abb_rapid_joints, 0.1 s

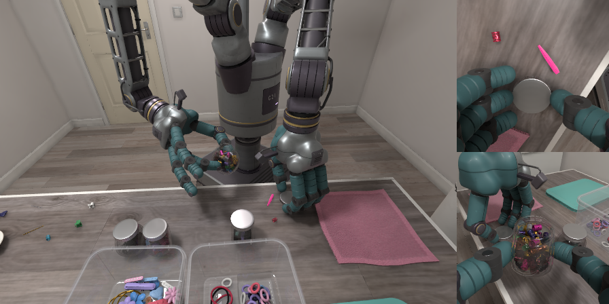R joints 71 34 -16 126 -92 -77 87, 400 -607 151, 93 16 -34, 19 -98 7, 48, tips 0 -40 231, 37 124 232, 0 36 234, -37 125 232. L joints -44 87 11 51 -29 60 42, 573 -490 28, 1 -1 -100, -93 37 -1, 52, tips 0 39 231, 37 -36 234, 0 -41 235, -37 -36 234. Torso joints 54. Camera 788 -952 539, -58 57 -58, 72 69 -5
T_ROB_R: MoveAbsJ [71.3,33.6,-15.7,125.7,-91.6,-76.5,87.1], vmax, fine, tool0;
T_ROB_R: g_MoveTo 47.9;
T_ROB_R: Set_thumb [0.0,-39.9,231.1];
T_ROB_R: Set_index [36.8,123.9,232.2];
T_ROB_R: Set_middle [0.0,36.3,234.1];
T_ROB_R: Set_ring [-36.8,124.7,232.3];
T_ROB_L: MoveAbsJ [-44.1,86.7,10.8,50.5,-28.8,60.3,42.5], vmax, fine, tool0;
T_ROB_L: g_MoveTo 51.5;
T_ROB_L: Set_thumb [0.0,39.1,230.8];
T_ROB_L: Set_index [36.8,-35.8,233.5];
T_ROB_L: Set_middle [0.0,-40.7,234.8];
T_ROB_L: Set_ring [-36.8,-36.0,233.6];
Set_torso [54.0];

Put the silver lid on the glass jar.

T_ROB_R: g_MoveTo 33.2;
T_ROB_R: Set_thumb [0.0,-14.8,223.1];
T_ROB_R: Set_index [36.9,124.0,232.2];
T_ROB_R: Set_middle [0.0,-3.6,218.1];
T_ROB_R: Set_ring [-36.9,125.0,232.1];
T_ROB_L: MoveAbsJ [-43.6,83.8,10.6,57.1,-29.0,57.5,44.1], vmax, fine, tool0;
T_ROB_L: g_MoveTo 37.0;
T_ROB_L: Set_thumb [0.0,36.0,230.1];
T_ROB_L: Set_index [36.9,-35.0,233.2];
T_ROB_L: Set_middle [0.0,-34.2,233.5];
T_ROB_L: Set_ring [-36.9,-34.4,233.2];
